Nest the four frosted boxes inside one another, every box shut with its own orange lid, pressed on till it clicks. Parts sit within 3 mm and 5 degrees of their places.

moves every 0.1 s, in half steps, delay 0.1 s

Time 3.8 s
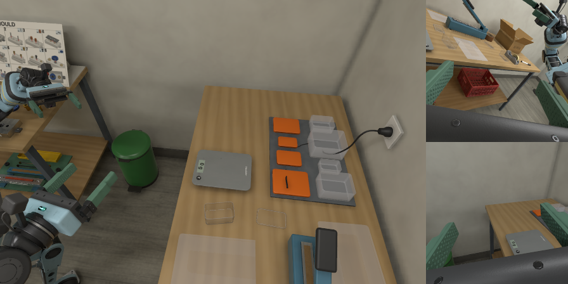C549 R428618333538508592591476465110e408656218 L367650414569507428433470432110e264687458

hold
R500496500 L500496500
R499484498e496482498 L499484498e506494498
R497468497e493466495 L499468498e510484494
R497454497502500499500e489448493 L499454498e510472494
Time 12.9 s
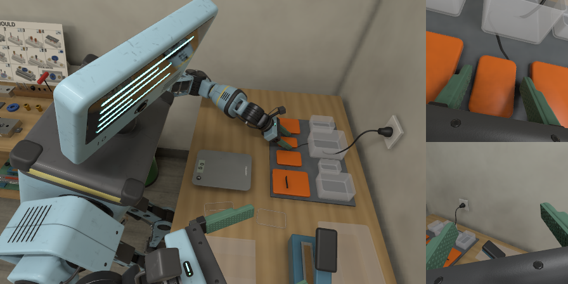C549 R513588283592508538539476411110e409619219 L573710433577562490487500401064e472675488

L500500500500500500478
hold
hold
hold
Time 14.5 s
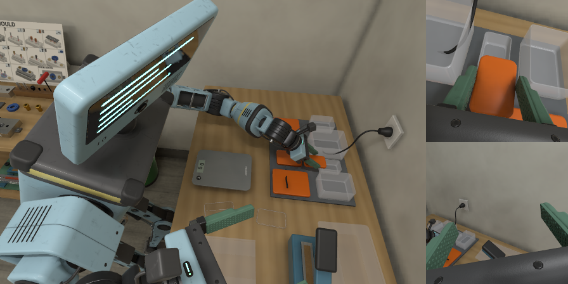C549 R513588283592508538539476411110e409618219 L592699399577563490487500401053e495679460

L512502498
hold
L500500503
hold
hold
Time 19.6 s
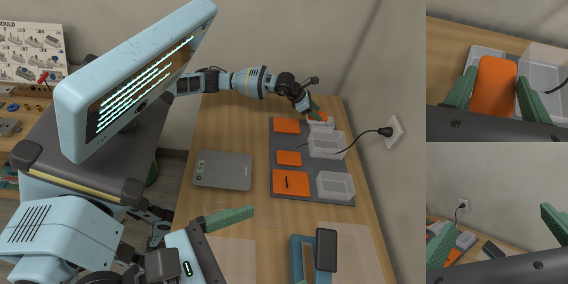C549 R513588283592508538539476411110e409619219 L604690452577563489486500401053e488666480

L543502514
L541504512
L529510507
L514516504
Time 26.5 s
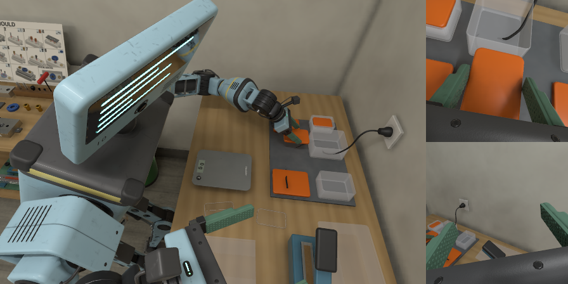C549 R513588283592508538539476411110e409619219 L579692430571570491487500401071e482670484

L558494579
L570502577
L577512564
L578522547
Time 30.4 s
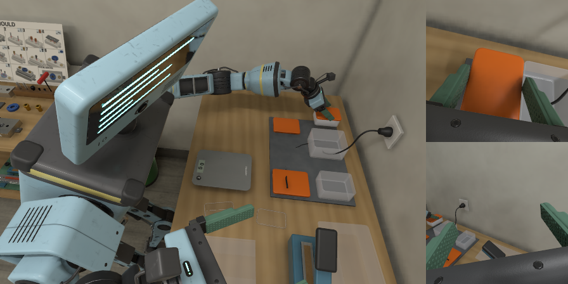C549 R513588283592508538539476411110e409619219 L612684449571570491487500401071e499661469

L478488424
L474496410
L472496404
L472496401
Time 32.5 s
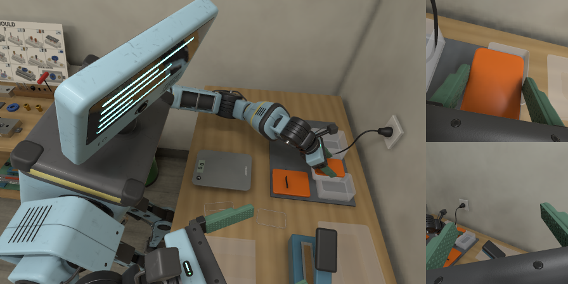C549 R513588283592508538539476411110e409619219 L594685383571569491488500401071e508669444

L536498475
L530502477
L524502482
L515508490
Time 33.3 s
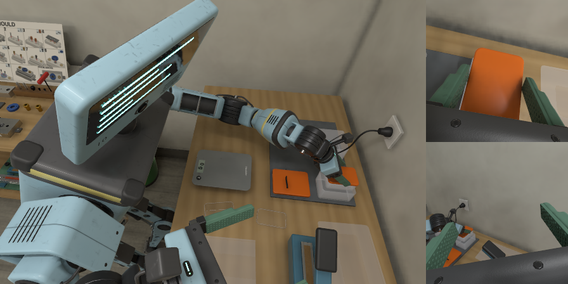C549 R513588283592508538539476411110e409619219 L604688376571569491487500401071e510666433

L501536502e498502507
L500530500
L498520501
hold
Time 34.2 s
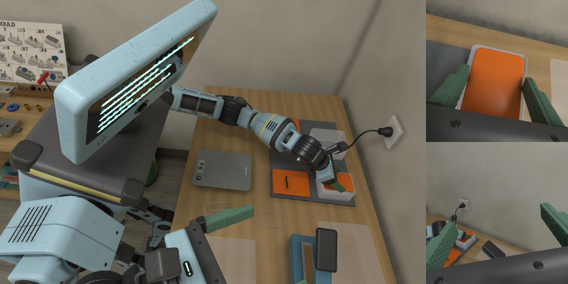C549 R513588283592508538539476411110e409619219 L604697376571569491487500401071e510667435

hold
hold
L500498500
L500488500
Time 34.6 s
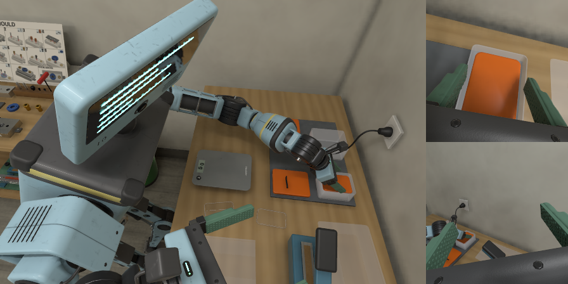C549 R513588283592508538539476411110e409619219 L604697376571569491487500401076e510667435

L499476498
L490470501
L480472501500500500524
L471476503
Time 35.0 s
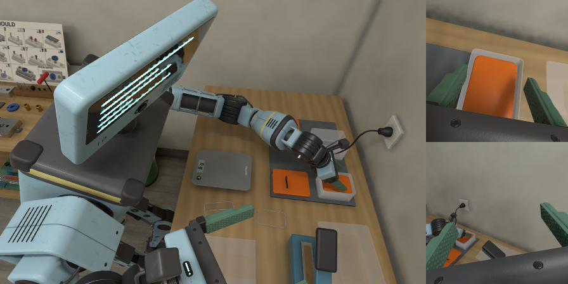C549 R513588283592508538539476411110e409619219 L603693376571569491487500401076e510666435

L469482503
L478492502
hold
hold
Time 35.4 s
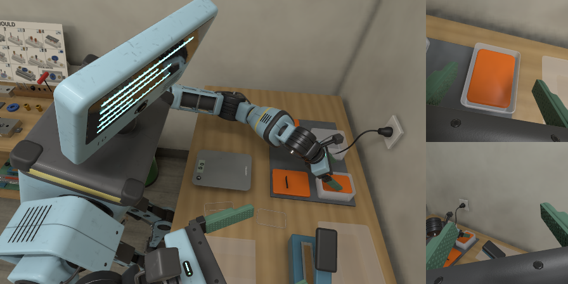C549 R513588283592508538539476411110e409619219 L597689377572569491487500401100e509666439

L500500500
hold
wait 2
L494500524
L485502551
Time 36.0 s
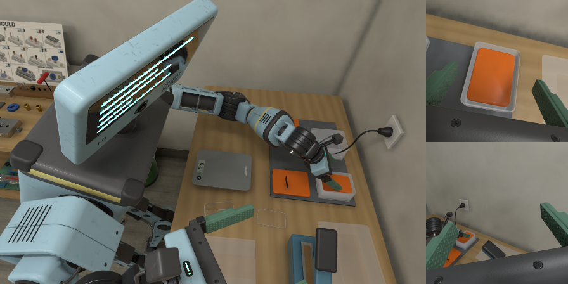C549 R513588283592508538539476411110e409619219 L597689377571569491487500401100e509666439

L478502576
L474504587
L472504591
L470506592
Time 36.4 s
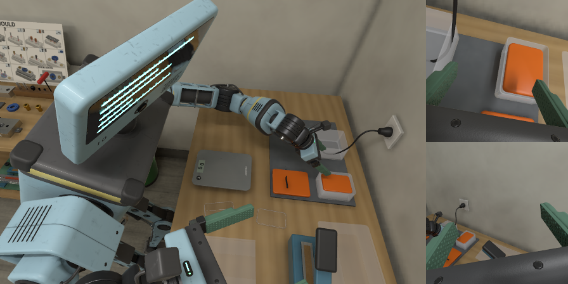C549 R513588283592508538539476411110e409619219 L592689394572569491488500401100e505668453

L470510592
L472514594
L472518594
L473518593e445486572
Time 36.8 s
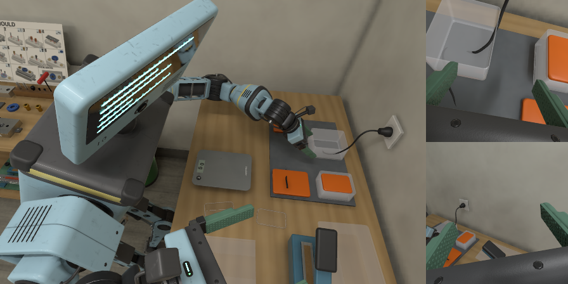C549 R513588283592508538539476411110e409619219 L586691414572569491487500401100e495669471

L472520591e443482569
L472520591e442480564
L470522592
L472522591
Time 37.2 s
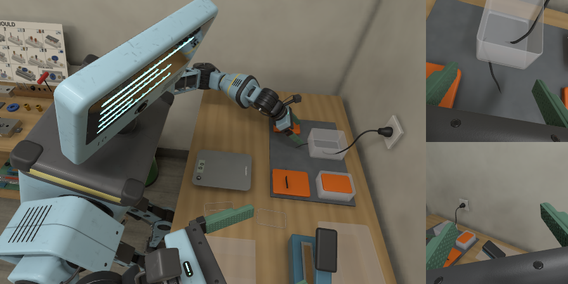C549 R513588283592508538539476411110e409619219 L579696434572569491487500401100e482665486

L473524590
L474524584
L478520573
L482516557
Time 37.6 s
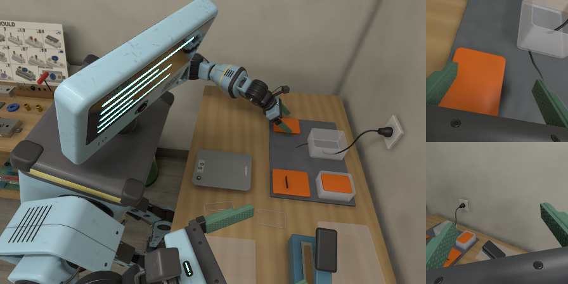C549 R513588283592508538539476411110e409619219 L573701453571569491487500401100e469660497

L490508532
hold
hold
hold
L513518497
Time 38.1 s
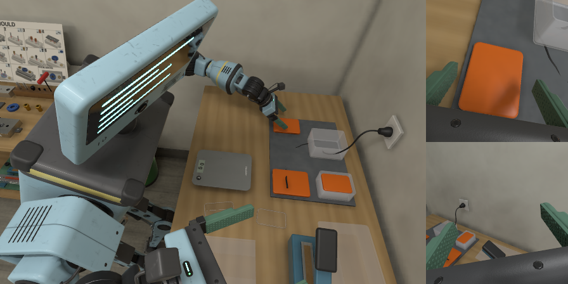C549 R513588283592508538539476411110e409619219 L572702458571569491487500401100e465657500

L523536496
L525540495
L519532497
L509518498
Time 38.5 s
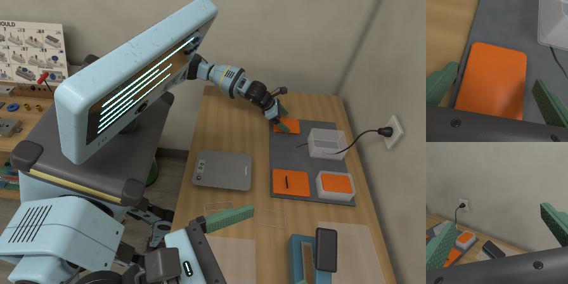C549 R513588283592508538539476411110e409619219 L575708458571570491487500401100e468661497

hold
hold
hold
hold
L500500500500500500478
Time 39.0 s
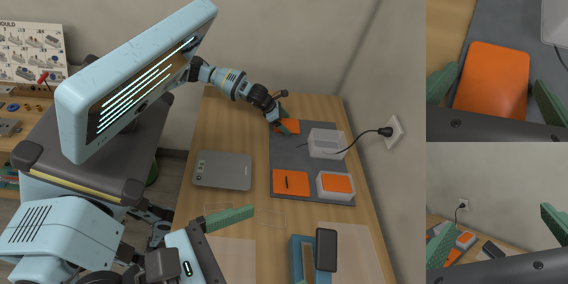C549 R513588283592508538539476411110e409619219 L577710458571569491487500401100e469662496

hold
hold
hold
L501488494
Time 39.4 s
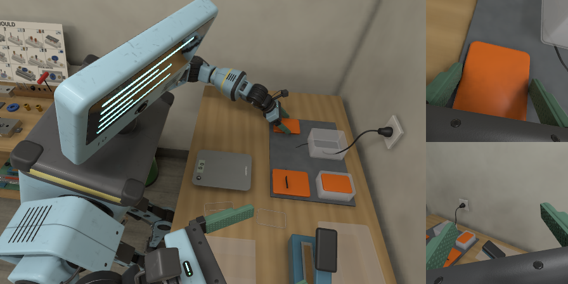C549 R513588283592508538539476411110e409619219 L577710458571569491487500401089e469662496

L503468485e506488501
L506446469e516484497
L508432454
L510430440
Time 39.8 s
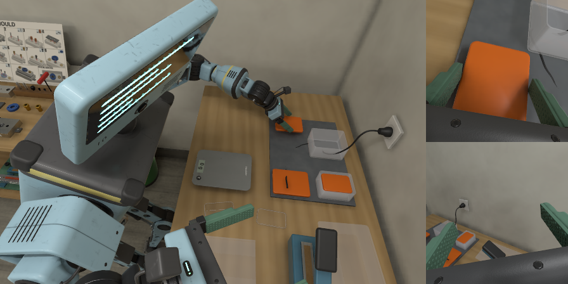C549 R513588283592508538539476411110e409619219 L577702453571569491487500401089e470660496

L511434436
L514452429
L516474413
L519492401
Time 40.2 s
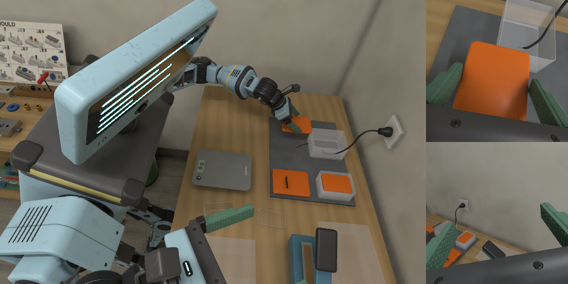C549 R513588283592508538539476411110e409619219 L580690438571569491487500401089e479661491

L521496397
L521498397
L523500397e555512428
L526504397
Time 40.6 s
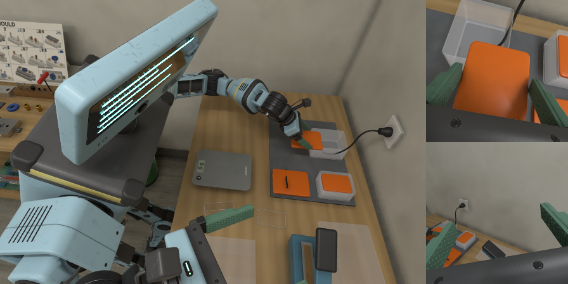C549 R513588283592508538539476411110e408619219 L584689416571570491487500401089e491667477

L528506399
L530510402
L536514405
L539516418
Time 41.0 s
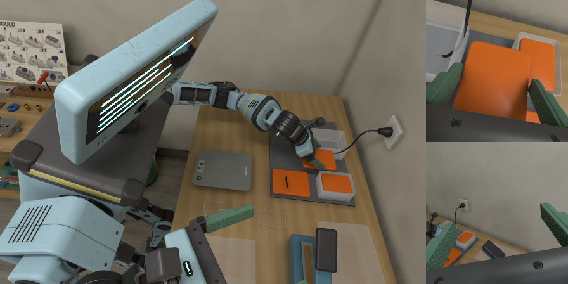C549 R513588283592508538539476411110e409619219 L591691394571570491488500401089e502669459

L540516438
L533508465
L515504487
hold
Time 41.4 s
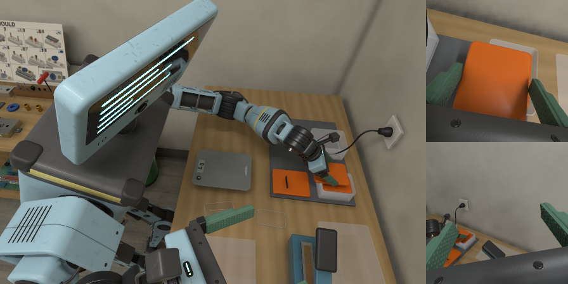C549 R513588283592508538539476411110e409618219 L599694382571570491488500401089e508668444

hold
L500500500
L503500497
L509500489
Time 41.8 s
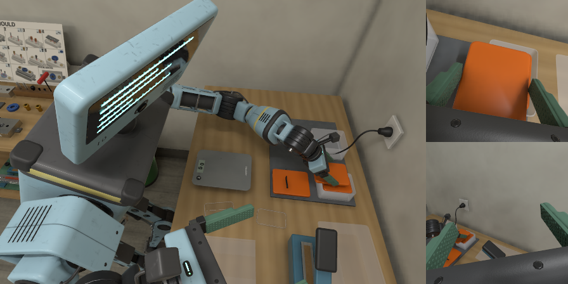C549 R513588283592508538539476411110e409619219 L599694383571569491487500401089e508668443

L516500479
L521502472
L521506472
L514512483
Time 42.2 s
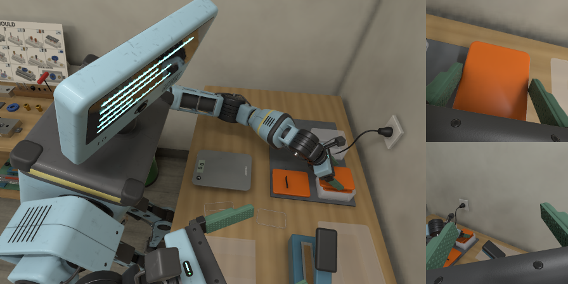C549 R513588283592508538539476411110e409619219 L602694378571570491487500401089e509667438

L508514491
L503518497
L502516499
L500512500
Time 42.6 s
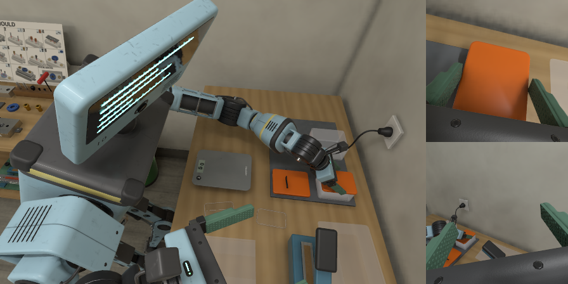C549 R513588283592508538539476411110e409619219 L604698376571569491487500401089e510668434

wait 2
L498512501500500503500
L500518500501500504500
L500524500
L500528500499500506500
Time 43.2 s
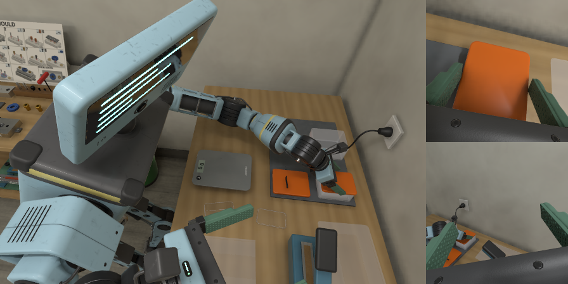C549 R512588283592508538539476411110e409619219 L604698376571569491487500401089e510668434

L498530501
hold
L500528500501500507500
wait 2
L500506500500500503500
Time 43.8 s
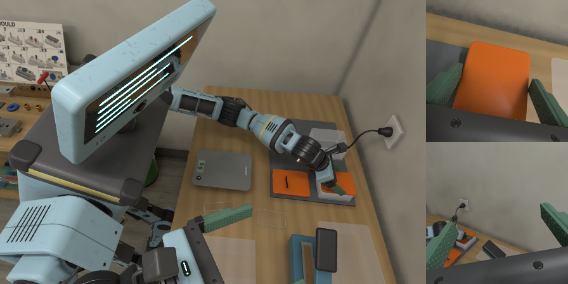C549 R512588283592508538539476411110e409619219 L604698376571570491487500401089e510668434

L500484503500500500500
L497470515
L496458529
L490456545
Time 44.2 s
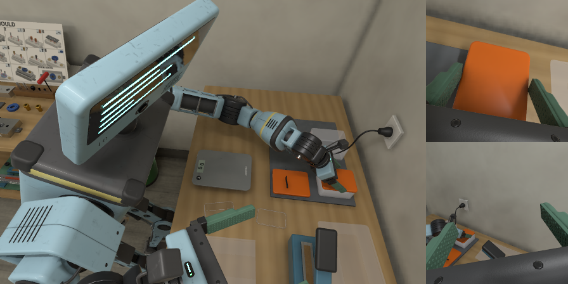C549 R513588283592508538539476411110e409619219 L604694378571570491487500401089e510667435

L491450555
L490444566
L489442571
L490452569
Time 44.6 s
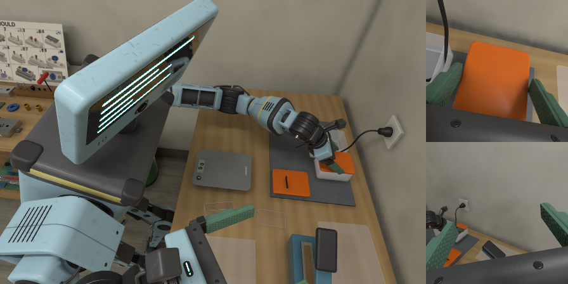C549 R513588283592508538539476411110e409619219 L601683391571570491487500401089e509664446

L490464566
L488480570
L487494578e474490563
L489504577e471498558
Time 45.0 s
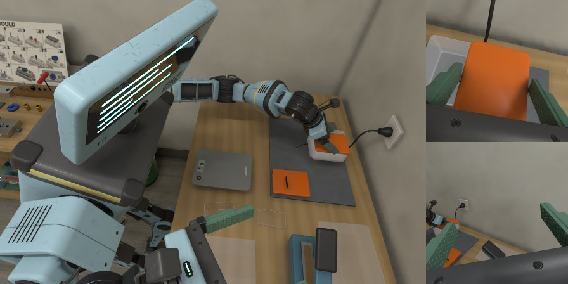C549 R513588283592508538539476411110e409619219 L599677406571570491487500401089e505661458

L489506571e471500550
L491506555
L493502542
L495504522
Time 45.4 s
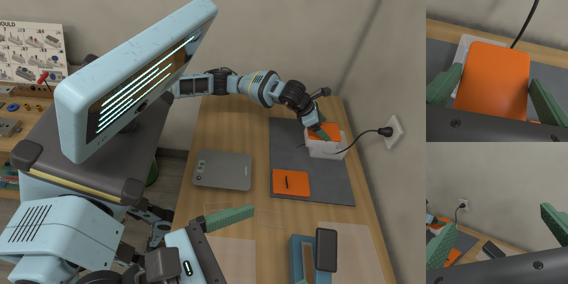C549 R513588283592508538539476411110e409619219 L597678420571569491487500401089e499661469

hold
hold
hold
L515498503
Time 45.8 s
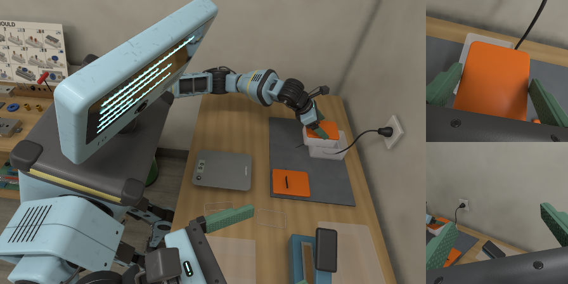C549 R513588283592508538539476411110e409619219 L597678422571570491487500401089e498661471

L532500507
L543500508
L546500508
L542498507
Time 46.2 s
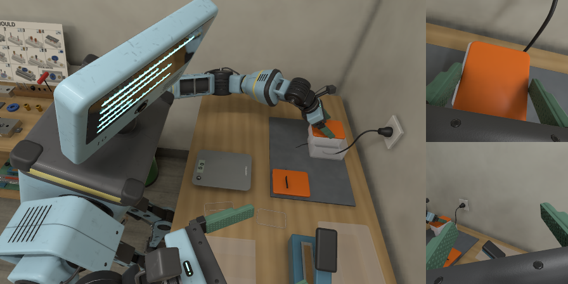C549 R513588283592508538539476411110e409619219 L604679423571570491487500401089e500660468

L532502507
L519508505
L510516502
L503532500
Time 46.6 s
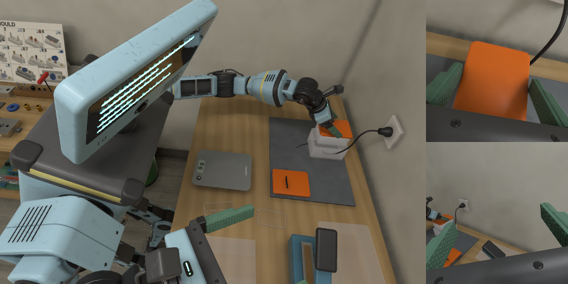C549 R513588283592508538539476411110e409619219 L610680424571570491487500401089e504659463

L500546500
L500554500
L498550501
L498536501
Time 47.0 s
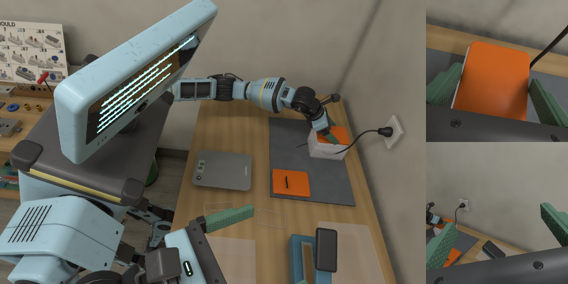C549 R513588283592508538539476411110e409619219 L610690424571570491487500401089e503663462

L500520500
L500506500
hold
hold
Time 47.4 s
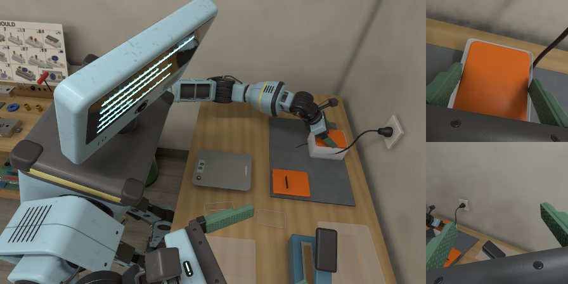C549 R513588283592508538539476411110e409619219 L610694424571570491487500401089e502665462

hold
L500500500500500500514
L500500500500500500505
hold
hold
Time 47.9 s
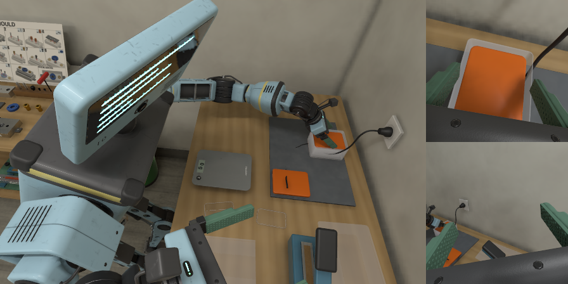C549 R513588283592508538539476411110e409619219 L610694424571570491487500401094e502665462

L500494500
L500482500
L493472501
L478470502
L466472503500500500516
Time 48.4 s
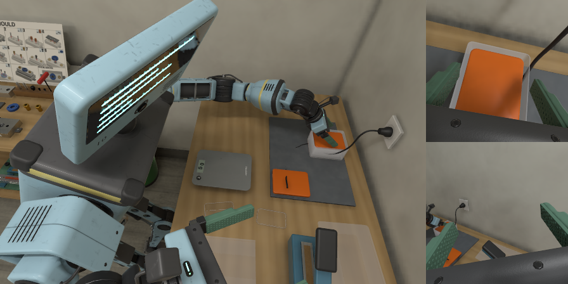C549 R513588283592508538539476411110e409619219 L610691424571570491487500401094e502664463

L457480505
L464488504
L481496503
L497500500
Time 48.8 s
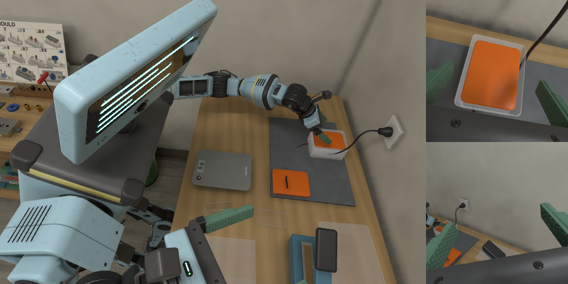C549 R513588283592508538539476411110e409619219 L602686425571569491487500401110e498663469

hold
hold
hold
hold
L481504480
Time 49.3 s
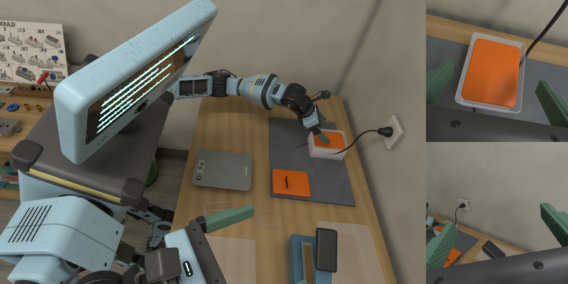C549 R513588283592508538539476411110e409619219 L601686425571570491487500401110e498663470

L458510457
L442516439
L432520431
L427524425
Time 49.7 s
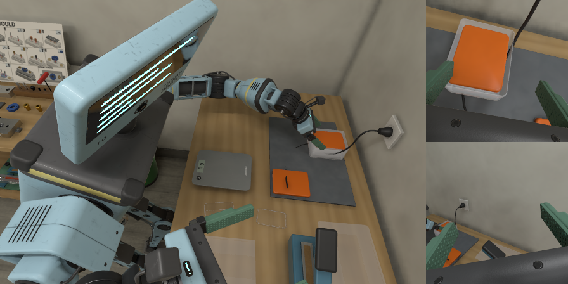C549 R513588283592508538539476411110e409619219 L594688418571570491487500401110e496666470

L427526425e497522490
L429528424
L430530426
L430534428
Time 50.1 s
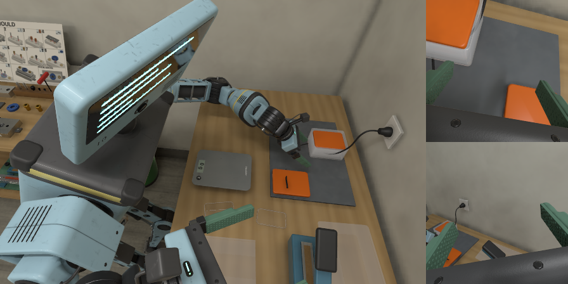C549 R513588283592508538539476411110e409619219 L578693401572569491487500401110e495671468

L432534431
L443532441
L457524455
L477514475
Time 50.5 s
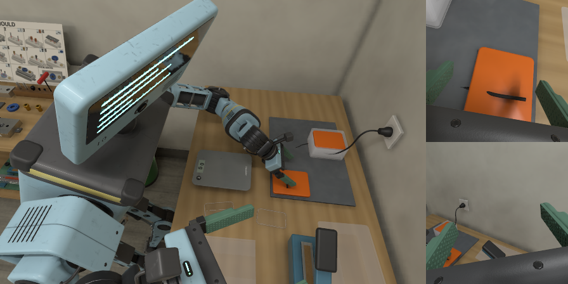C549 R513588283592508538539476411110e409619219 L564700387572569491487500401110e495679461

hold
hold
hold
L517520499
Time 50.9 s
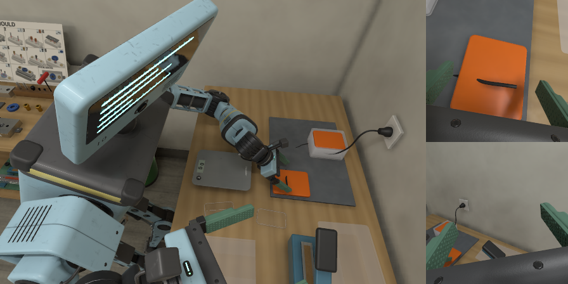C549 R513588283592508538539476411110e409619219 L561702384571569491487500401110e495680459

L533538499
L530538498
L518524500
L508516501
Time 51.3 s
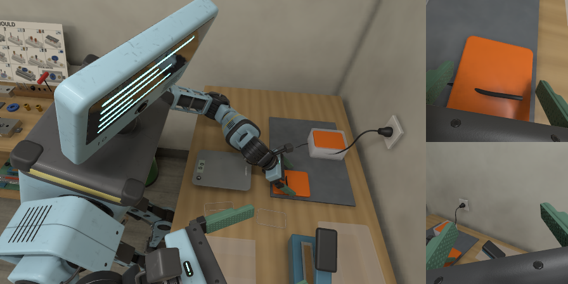C549 R513588283592508538539476411110e409619219 L566708384571570491488500401110e495682458

L503514500
L502508499
hold
hold
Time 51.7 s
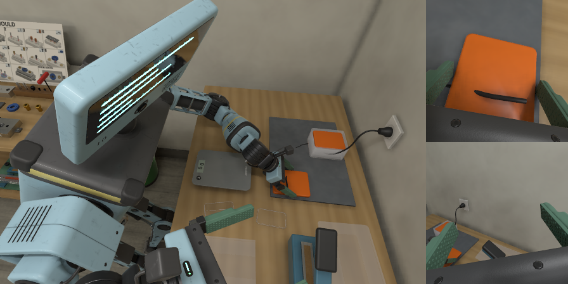C549 R513588283592508538539476411110e409619219 L567710384571570491487500401110e494683457

hold
L500500500500500500486
Le503494503
hold
hold
